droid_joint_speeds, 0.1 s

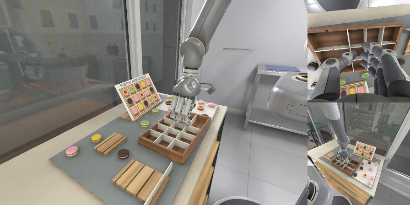R joints -22 26 1 131 12 24 -93, 420 189 96, -1 13 -99, -5 99 13, 9, tips 0 -17 175, 30 16 178, 0 15 178, -30 16 178. Torso joints 881. Base. Camera 123 677 414, 64 -65 -41, -72 -69 -1

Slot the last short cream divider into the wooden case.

[-0.62, -0.05, -0.24, 0.02, 0.18, -0.09, 1.00, 0.93, 0.000, 0.000, 0.000, 0.000, 0.000, 0.000, 0.000, 0.000, 0.000, 0.000, 0.000, 0.000, 0.000, 0.000, 0.000, 0.00]
